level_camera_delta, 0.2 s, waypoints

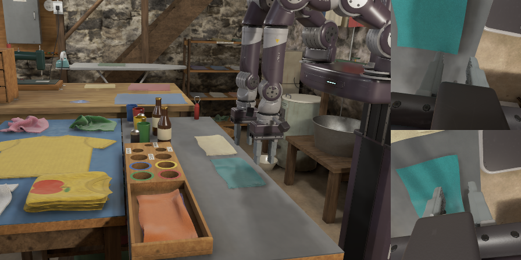R 189 406 1266, 0 100 0, 98 0 21, 37. L 231 405 1079, 0 100 0, 98 0 20, 37. Base. Camera 486, 1 28 96, 100 -3 0

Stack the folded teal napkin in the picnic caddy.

R502509500500500500500 L502509500500500500500 B500500500
